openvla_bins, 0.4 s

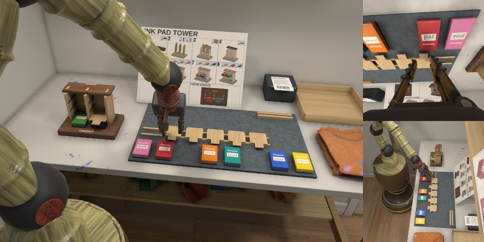R -30 24 998, 3 48 88, -99 -8 7, 39. Base. Camera 662, 3 -81 -58

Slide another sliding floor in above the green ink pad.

126 139 136 128 128 128 75 128 128 128
